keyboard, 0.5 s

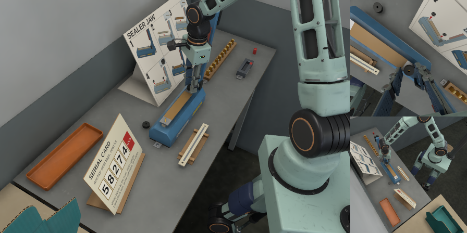R 114 725 855, 1 100 1, -40 0 92, 35. Base. Camera 841, 6 72 69, 100 -8 0

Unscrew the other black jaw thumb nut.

> e45 x1
